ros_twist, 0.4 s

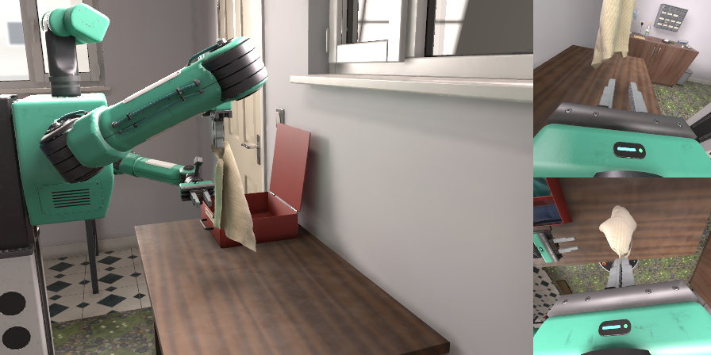R 426 -83 412, 0 -1 -100, 9 -100 1, 3. L 416 110 192, 1 -98 -18, -100 -1 0, 26. Base. Camera 130 -1332 618, 32 92 -23, 94 -33 -2

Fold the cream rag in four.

right_twist: {linear: {x: -0.022, y: 0.045, z: 0.002}, angular: {x: 0.00, y: 0.01, z: 0.28}}
right_gripper: {position: 0.000}
left_twist: {linear: {x: 0.000, y: 0.001, z: 0.000}, angular: {x: 0.00, y: 0.00, z: 0.00}}
left_gripper: {position: 0.026}
cmd_vel: {linear: {x: 0.000, y: 0.000}, angular: {z: 0.000}}
